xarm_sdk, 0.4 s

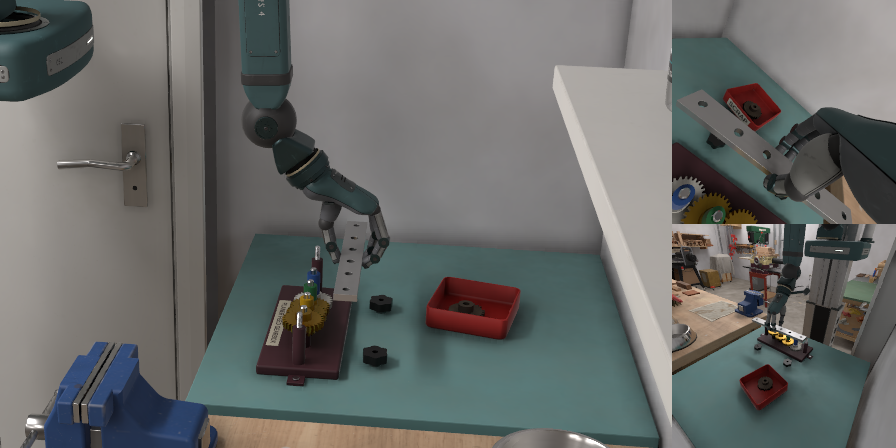R 550 35 132, 3 4 -100, 100 -1 3, 27, tips 15 25 124, 22 66 126, 4 67 125. Camera 639 -1455 775, -7 93 -37, 100 9 3
arm.set_servo_cartesian([550.4, 35.5, 132.4, 178.1, -2.1, 89.6])
arm.set_gripper_position(237)
arm.move_thumb(14.8, 25.0, 124.2)
arm.move_index(21.6, 66.3, 125.7)
arm.move_middle(3.8, 67.2, 125.3)

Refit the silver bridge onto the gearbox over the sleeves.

arm.set_servo_cartesian([489.6, 36.3, 121.2, 178.2, -2.3, 89.7])
arm.set_gripper_position(104)
arm.move_thumb(16.2, 43.7, 119.2)
arm.move_index(20.9, 53.9, 122.3)
arm.move_middle(4.0, 60.6, 123.2)
